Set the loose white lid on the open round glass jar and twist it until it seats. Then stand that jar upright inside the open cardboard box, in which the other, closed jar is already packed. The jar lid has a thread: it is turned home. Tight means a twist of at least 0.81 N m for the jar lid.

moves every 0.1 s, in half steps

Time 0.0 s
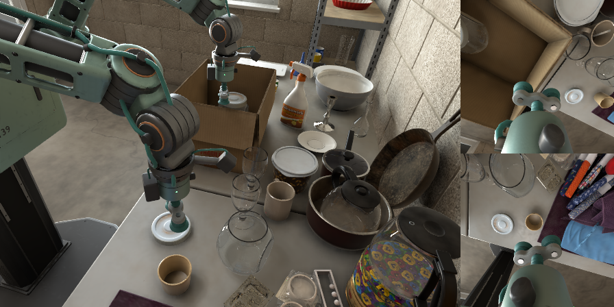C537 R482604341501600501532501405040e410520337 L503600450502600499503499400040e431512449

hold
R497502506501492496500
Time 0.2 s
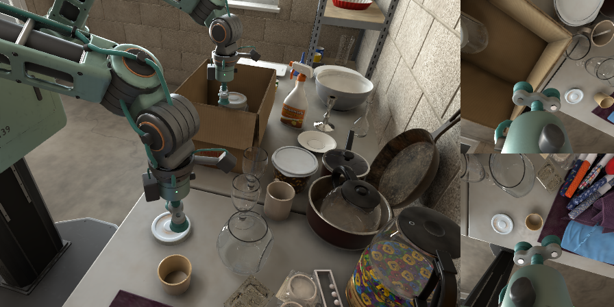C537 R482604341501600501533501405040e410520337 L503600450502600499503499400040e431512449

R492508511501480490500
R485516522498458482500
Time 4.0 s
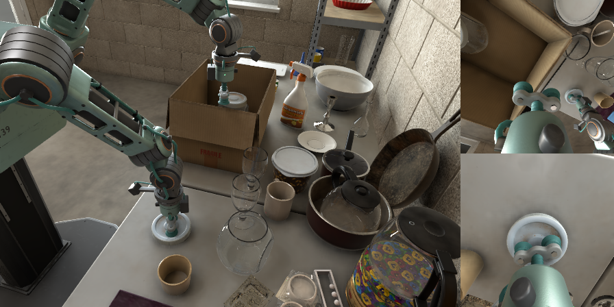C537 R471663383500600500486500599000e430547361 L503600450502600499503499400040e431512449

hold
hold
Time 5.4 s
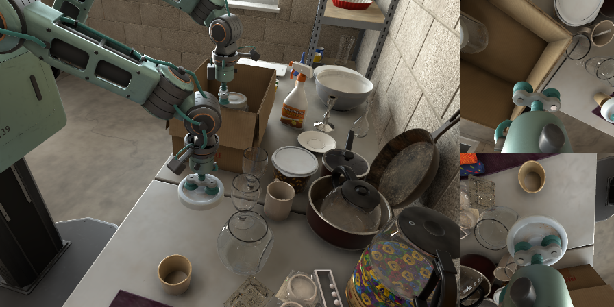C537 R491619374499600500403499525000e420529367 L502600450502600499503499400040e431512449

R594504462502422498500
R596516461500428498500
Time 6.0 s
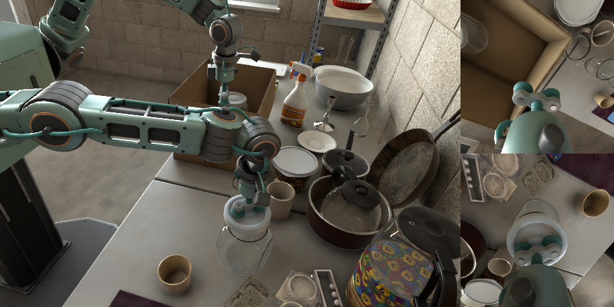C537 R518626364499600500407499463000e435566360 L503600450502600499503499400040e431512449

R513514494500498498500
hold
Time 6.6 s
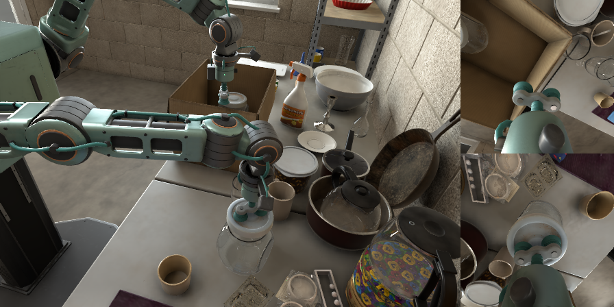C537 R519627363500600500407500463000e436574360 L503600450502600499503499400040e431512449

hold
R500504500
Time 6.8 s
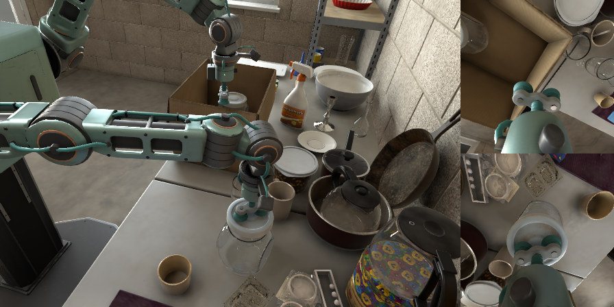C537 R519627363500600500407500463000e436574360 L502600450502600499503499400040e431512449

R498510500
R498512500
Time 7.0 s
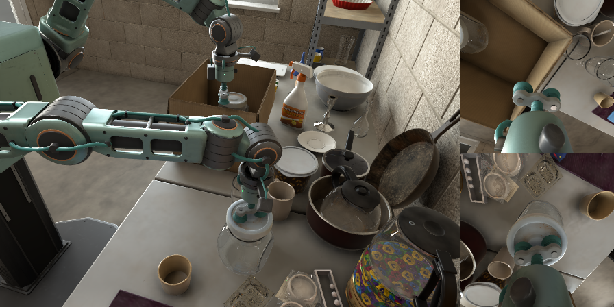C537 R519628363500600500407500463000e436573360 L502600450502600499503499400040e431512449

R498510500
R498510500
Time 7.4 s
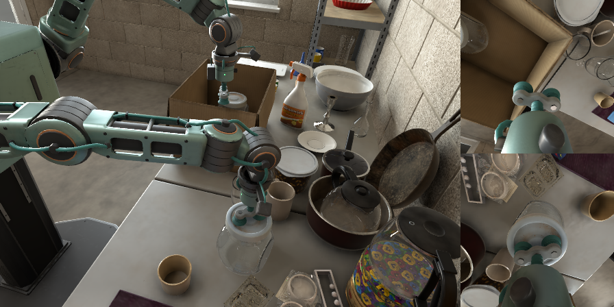C537 R519631363500600500407500463000e436573360 L502600450502600499503499400040e431512449

R500512500
R500512500
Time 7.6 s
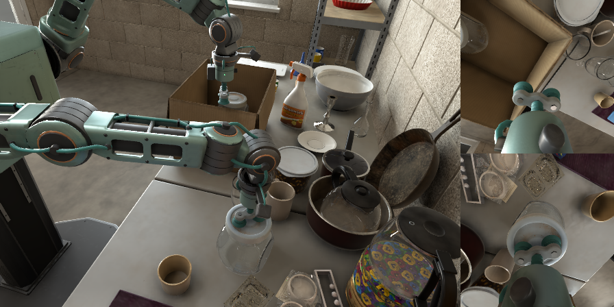C537 R519632363500600500407500463000e436574360 L502600450502600499503499400040e431512449

R500512500
R500510500
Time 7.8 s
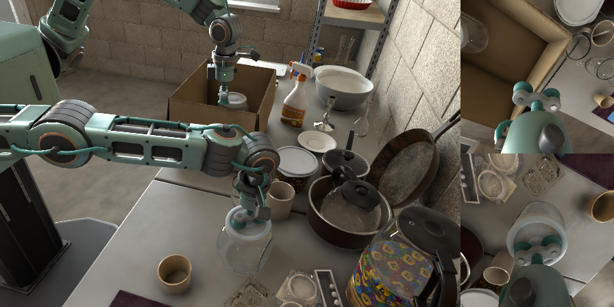C537 R519634363500600500407500463000e436575360 L502600450502600499503499400040e431512449

R500510500
R500510500
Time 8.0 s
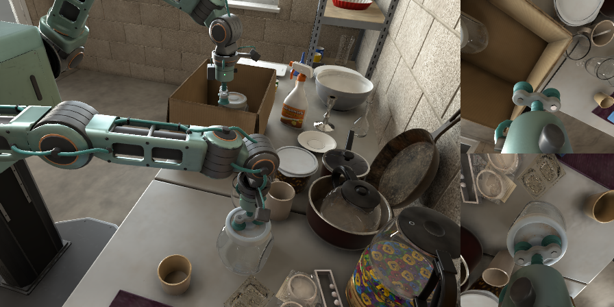C537 R519635363500600500407500463000e436576360 L502600450502600499503499400040e431512449

R500510500
R500510500
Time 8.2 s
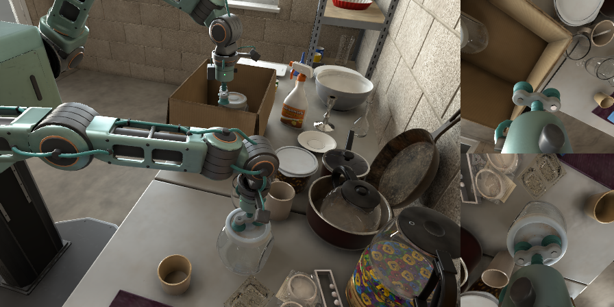C537 R519635363500600500407500463000e436576360 L502600450502600499503499400040e431512449

R500500500
hold
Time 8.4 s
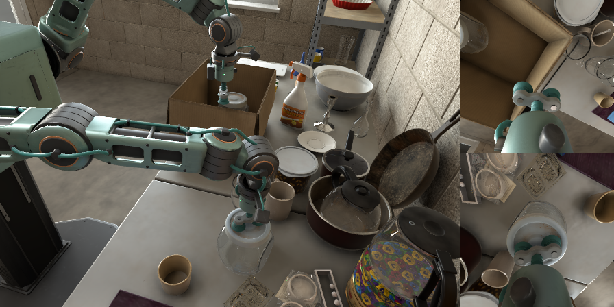C537 R519635363500600500407500463000e436577360 L502600450502600499503499400040e431512449

hold
hold
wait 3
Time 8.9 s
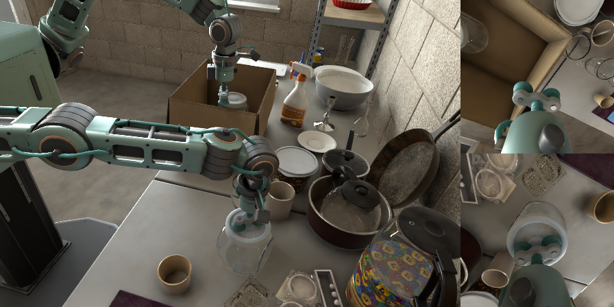C537 R519635363500600500407500463000e436576360 L502600450502600499503499400040e431512449

R500504500500514500500
R500510500500538500500
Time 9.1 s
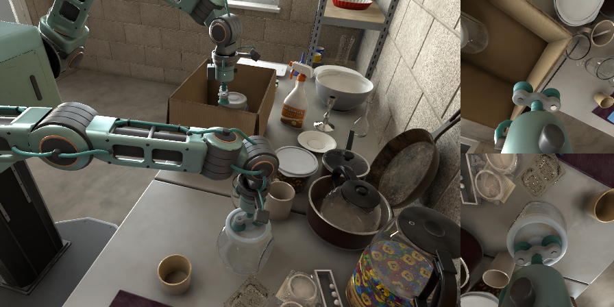C537 R519636363500600500405500467000e436576360 L502600450502600499503499400040e431512449

R500514502500564500500
R500516502500588500500
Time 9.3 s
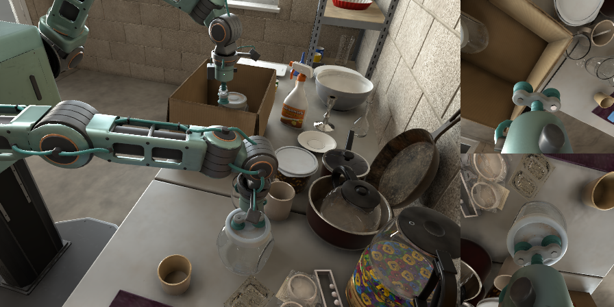C537 R519636363500600500400500490000e436576361 L502599450502600499503499400040e431512449

R499516504500600500500
R501516504500604500500
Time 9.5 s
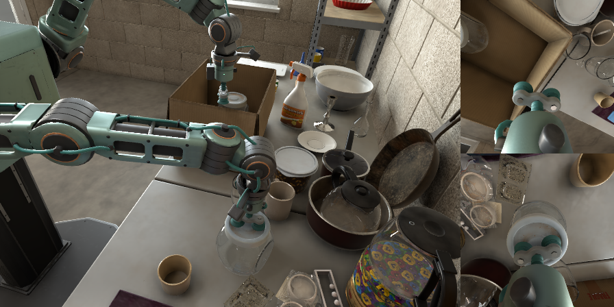C537 R518636363500600500404500527000e436575362 L502599450502600499503499400040e431512449

R501514506500606500500
R503514506500608500500
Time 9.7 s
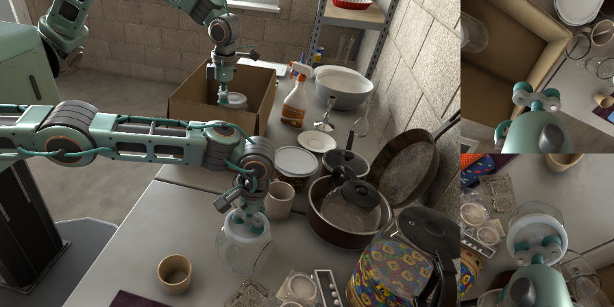C537 R518636363500600500422500563000e436578364 L502599450502600499503499400040e431512449

R503514505500606500500
R504514501500606500500
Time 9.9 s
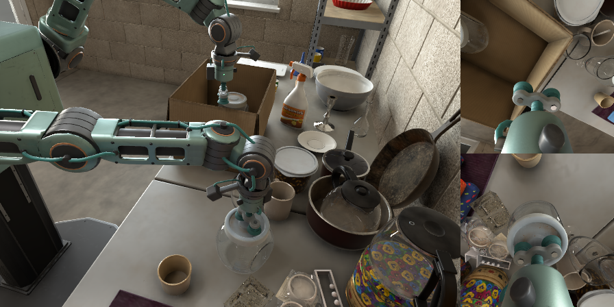C537 R519636364500600500452501588000e436582365 L502600450502600499503499400040e431512449

R504514501500606502500
R504512501500606500500
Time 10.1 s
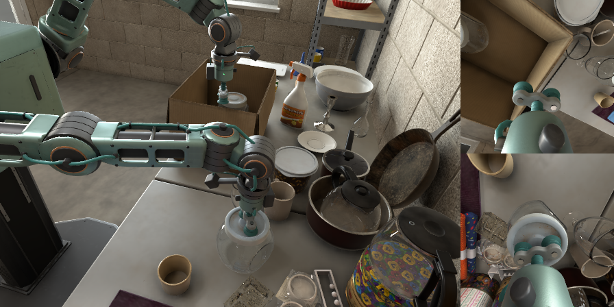C537 R519636364500600500490500600000e436584364 L502599450502600499503499400040e431512449

R504514499500606500500
R504514499500606500500
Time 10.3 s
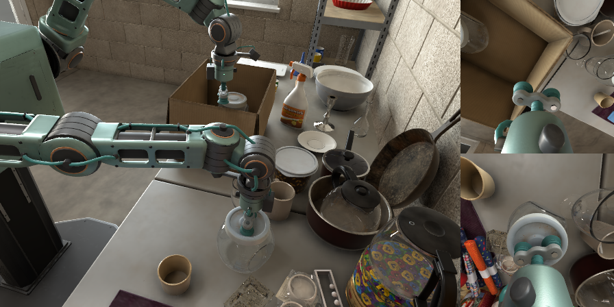C537 R519636364500600500520500598000e436584364 L502599450502600499503499400040e431512450

R503514496500604500500
R503516496502604500500
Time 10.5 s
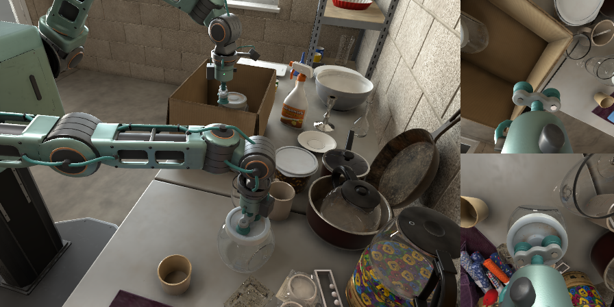C537 R519636364500600500564500577000e436584364 L502599450502600499503499400040e431512450

R502516498502578500500
R502514498500536500500
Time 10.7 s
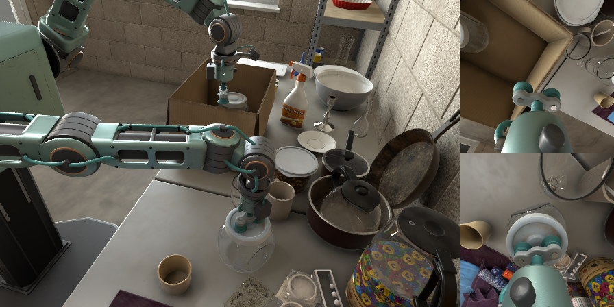C537 R519636364500600500582500557000e436584364 L502599450502600499503499400040e431512450

hold
hold
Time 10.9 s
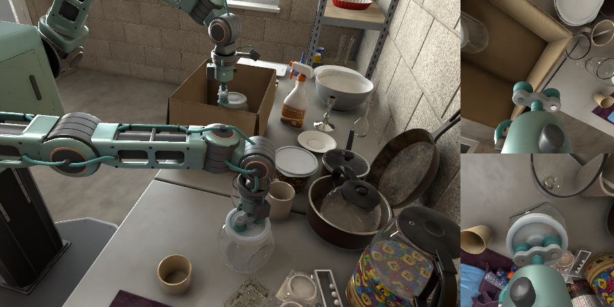C537 R519637364500600500587500550000e436584364 L502599450502600499503499400040e431512449

R503494494e503482496
R502482488502502500500e501450492 Le500500500
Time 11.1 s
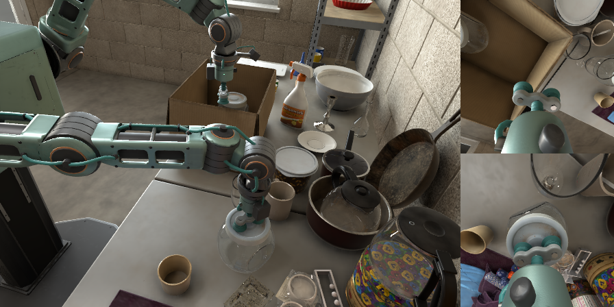C537 R519637364500600500587500550000e436583363 L502600450502600499503499400040e431512449

R492462485501504496500e497396494
R477446489499504494500e487368492
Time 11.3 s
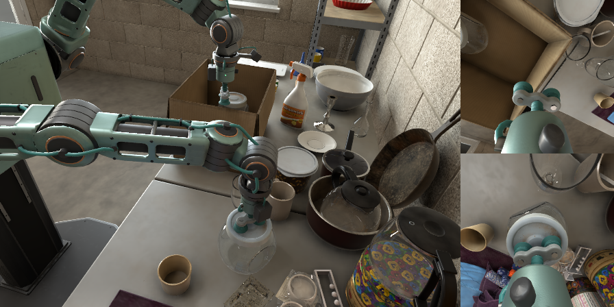C537 R519634362501600501588499548000e436572362 L503600449502600499503499400040e431512449

R469438492499504494500
R465440493501508492500
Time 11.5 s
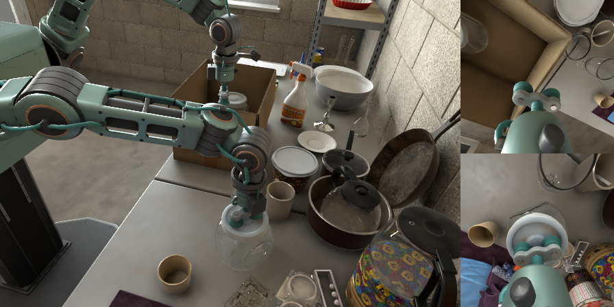C537 R516627361504600500588496547000e433558361 L502600450502600499503499400040e431512449

R448452499501514490500
R428460508502516486500
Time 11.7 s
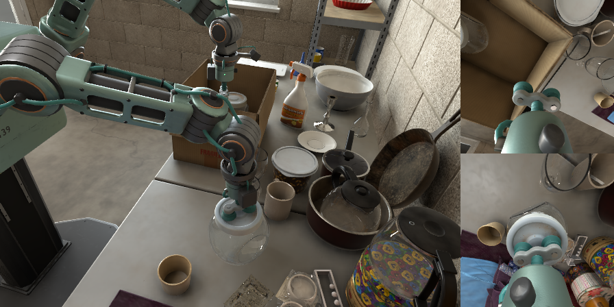C537 R511622360509600500590492542000e429545357 L503600450502600499503499400040e431512450

R410466520504520486500
R397476532505524491500
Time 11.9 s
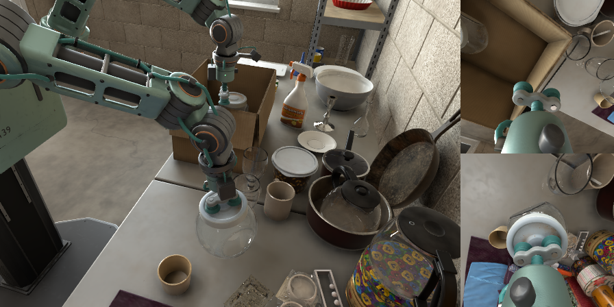C537 R501618362515599500593485535000e422532351 L503600450502600499503499400040e431512450

R399490545504526499500
R406500552505528509500
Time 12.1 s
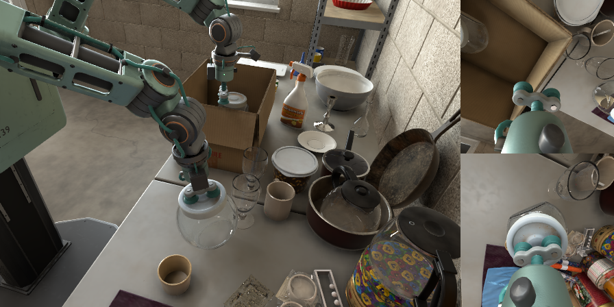C537 R492617366518598501595483528000e416525348 L502599450502600499503499400040e431512450

R418514555504530517500
R428530557503528521500
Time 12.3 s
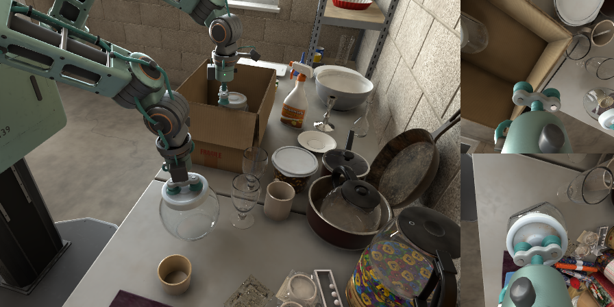C537 R480618373512599500598488514000e414522348 L502600450502600499503499400040e431512450

R443548551501522520500
R463562535500514516500
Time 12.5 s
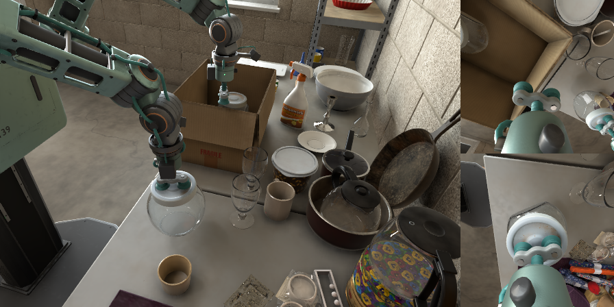C537 R475622378506600500600494506000e416524350 L502600450502600499503499400040e431512450

R479558519501508510500
R491542509501504504500
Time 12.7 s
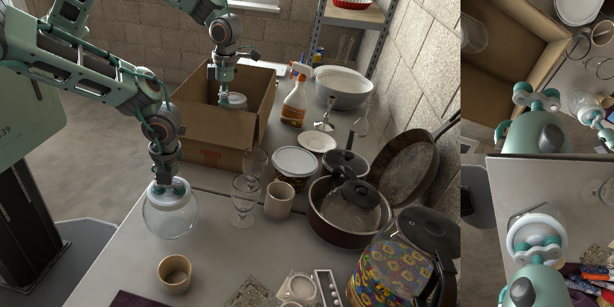C537 R471630381500600500600500501000e419528351 L503600450502600499503499400040e431512449

R498526502
R500516500
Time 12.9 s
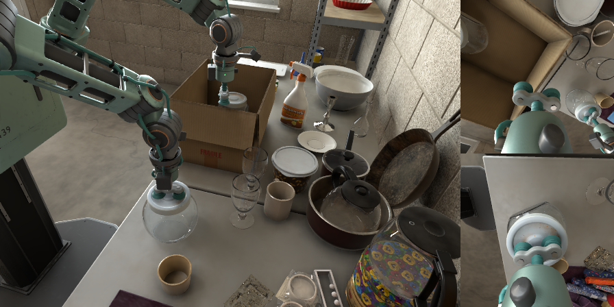C537 R471634382500600500600500501000e421530351 L503600450502600499503499400040e431512449

R498514500
R500510500
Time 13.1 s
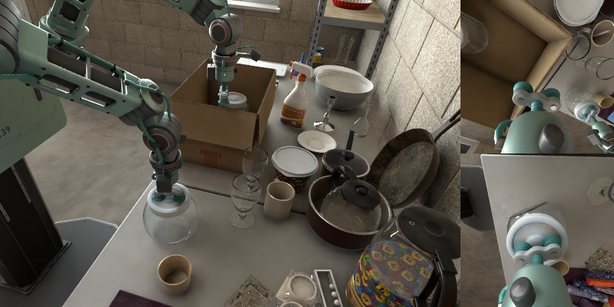C537 R471636382500600500600500501000e421531351 L502600450502600499503499400040e431512449

R500504500
hold
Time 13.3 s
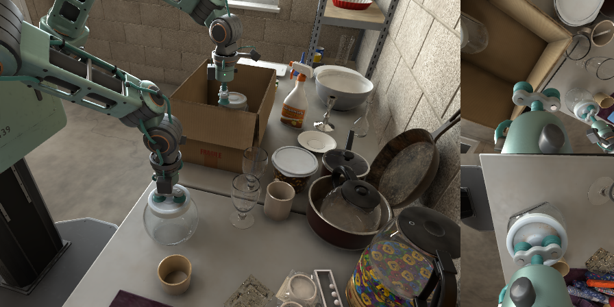C537 R471636382500600500600500501000e422532351 L502600450502600499503499400040e431512449

hold
hold
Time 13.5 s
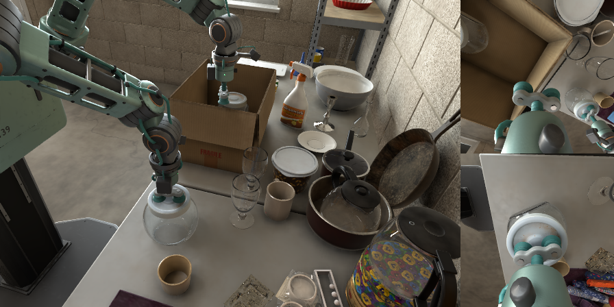C537 R471636382500600500600500501000e422532351 L502600450502600499503499400040e431512449

R500504500500500500530 L491502489494490497500
R500500500 L481506473489476492500
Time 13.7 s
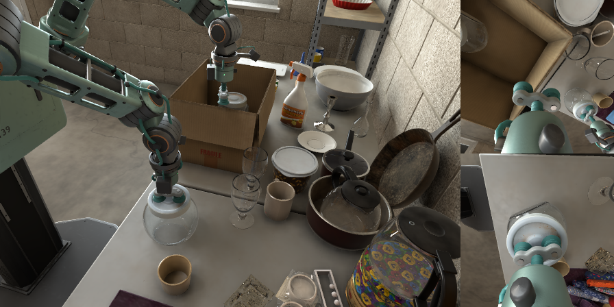C537 R471636382500600500600500501000e422532351 L502600449503600497506497400040e430511450

R498486498e493486505 L466510453480454487500
R497462495500504498500 L453514433470436484500
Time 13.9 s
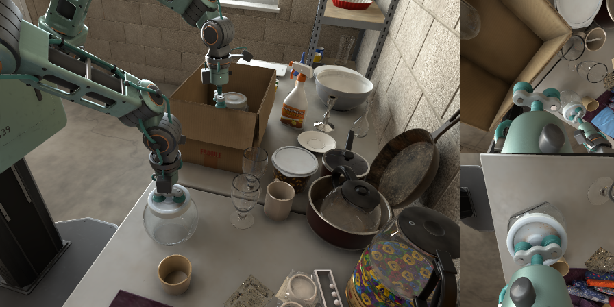C537 R471636382500600500600500501040e421530351 L500601446507600493516492402040e427509449

R484426482500516488500 L446514426463428487500
R471400464501528478500 L444516424461426493500
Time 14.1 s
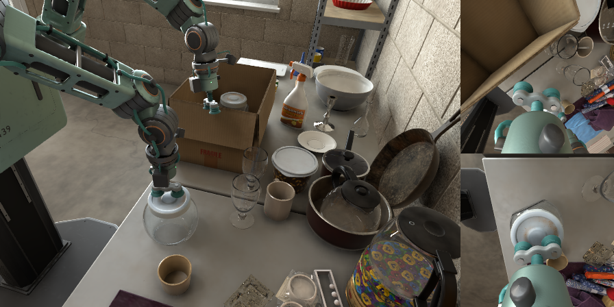C537 R470628380504600500600496495040e416524349 L493603435518596481546474415040e421505449

R461400448504538468500 L444516424460426499500
R452414437507546461500 L448520426459428504500e477484517
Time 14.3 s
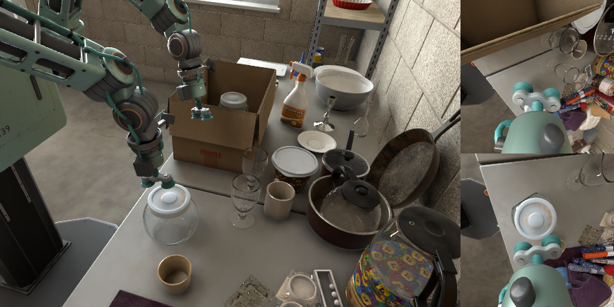C537 R465616374516599500597484481040e407516341 L487605427526592473567462436040e417503449

R447428428512554455500 L450522426458428508500e488490516
R447440428516554456500 L449522428458428514500e497494510
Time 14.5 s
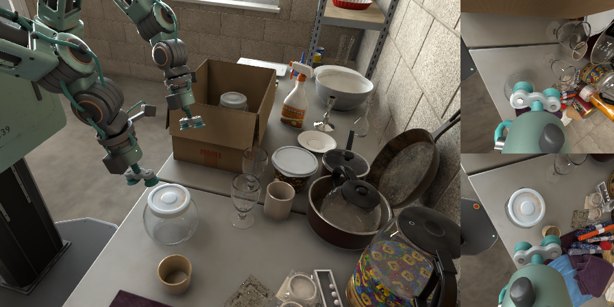C537 R459608366533594500587469460040e395510330 L481608419532588466582456464040e416502451

R452454437516546460500 L449522430459428519500e504500503
R460468450515534468500 L451524431461428523500e512506500
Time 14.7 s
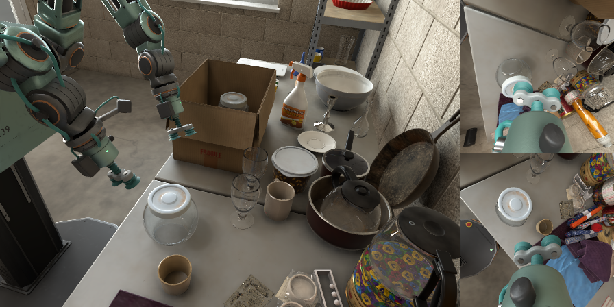C537 R454602359548588499572460444040e384507322 L475610411537585462591458495040e416502451

R474480466511524479500 L453526433460426529500e515512492
R487488480508514489500 L454528435461428531500e523516491
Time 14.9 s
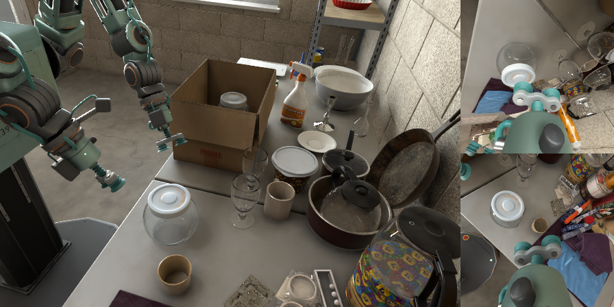C537 R451600355555583498563457435040e378507317 L470613403539582459591469527040e417503450

R495496491503506494500 L461526444467436532500e524518487
R500500498 L468520453474446529500e527518492
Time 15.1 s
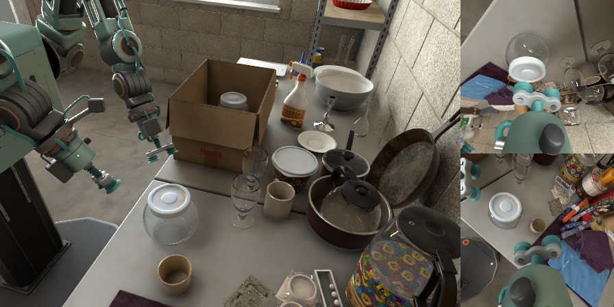C537 R450599354557582498560457433040e376507316 L466616396540582458584485551040e420505449

R502500500500500500500 L476514466481460522500e523514493
L486510482488476514500e509508491
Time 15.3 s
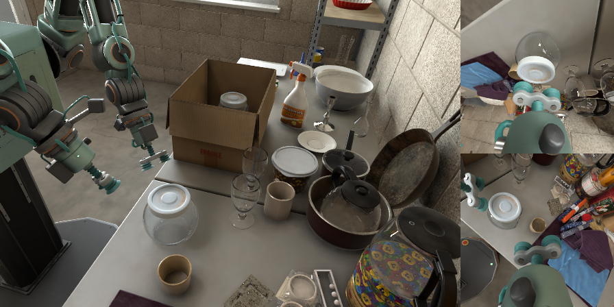C537 R450599354557582498560457432040e377507316 L463618392540582458576496565040e423507448

L493506491495488507500e501504494
L496502497e500502498
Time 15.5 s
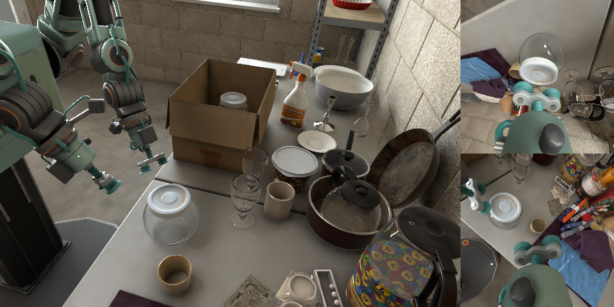C537 R450599354557582498560457432040e377507316 L462619391540582459572500569040e423507447

hold
hold
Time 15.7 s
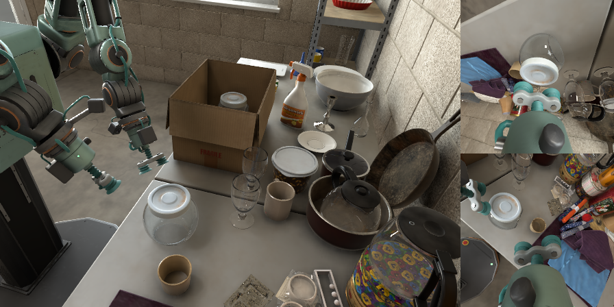C537 R450599354557582498560457432040e377507316 L462618391540582459572500569040e423507447

hold
L507502493509500507500
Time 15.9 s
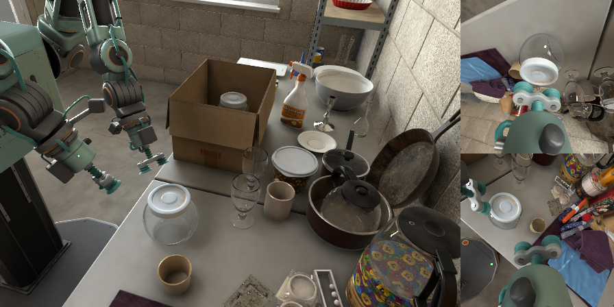C537 R450599354557582498560457432040e377507316 L462619391539583459572500569040e423507447

L514506486518500517500
L523516477528502528500
